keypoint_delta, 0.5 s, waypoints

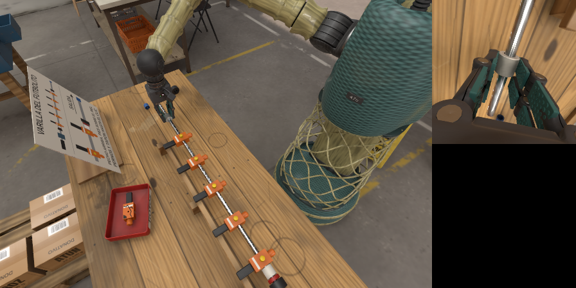R -231 643 654, 0 100 0, -86 0 -51, 26. Base. Camera 734, -4 79 61, 100 4 0

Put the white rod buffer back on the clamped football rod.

R544502425479499489523500515 B500500500
